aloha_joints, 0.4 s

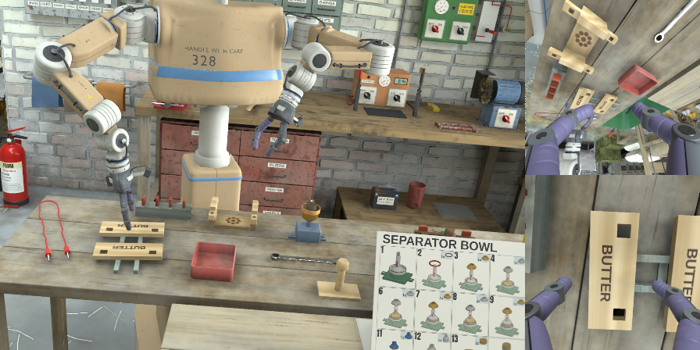R joints 67 52 -107 101 -47 -13 141, 311 -300 62, 2 19 -98, 99 -15 -1, 97, tips 0 -57 146, 0 56 147. L joints 85 35 -90 130 -61 -20 18, 334 73 272, 22 -48 -85, 93 36 4, 46, tips 0 32 146, 0 -31 146. Torso joints 665. Base. Camera 1776 -400 812, -88 29 -38, 28 96 9
[1.482, 0.603, -1.574, 2.262, -1.061, -0.353, 0.322, 0.37, 0.000, 0.032, 0.146, 0.000, -0.031, 0.146, 1.169, 0.912, -1.876, 1.759, -0.828, -0.226, 2.457, 0.77, 0.000, -0.057, 0.146, 0.000, 0.056, 0.147, 0.665, 0.000, 0.000, 0.000]

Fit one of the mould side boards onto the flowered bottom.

[1.493, 0.626, -1.564, 2.274, -1.043, -0.333, 0.396, 0.37, 0.000, 0.032, 0.146, 0.000, -0.032, 0.146, 1.157, 0.908, -1.876, 1.751, -0.812, -0.233, 2.446, 0.77, 0.000, -0.057, 0.146, 0.000, 0.057, 0.147, 0.664, 0.000, 0.000, 0.000]
